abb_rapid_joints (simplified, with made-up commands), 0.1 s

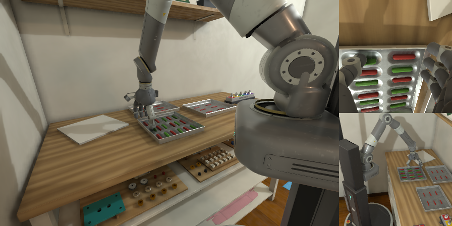R joints 0 36 -23 110 12 31 -4, 586 -196 42, 15 -13 -98, 77 -61 20, 110, tips 0 -68 176, 30 65 178, 0 65 178, -30 66 178. Torso joints 762. Base. Camera 177 454 332, 37 -87 -32, -92 -38 -3
MoveAbsJ [-0.3,35.9,-22.8,110.3,12.0,30.9,-4.1], v10, fine, tool0;
g_MoveTo 109.8;
Set_thumb [0.0,-67.6,176.0];
Set_index [30.3,65.5,178.2];
Set_middle [0.0,65.4,178.2];
Set_ring [-30.3,65.6,178.3];
Set_torso [762.4];
Set_base [0.0,0.0,0.0];

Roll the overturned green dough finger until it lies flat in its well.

MoveAbsJ [-0.8,35.6,-23.0,110.9,12.4,29.8,-3.3], v30, fine, tool0;
g_MoveTo 109.6;
Set_thumb [0.0,-67.8,176.5];
Set_index [30.3,65.9,178.2];
Set_middle [0.0,65.8,178.2];
Set_ring [-30.3,66.0,178.3];
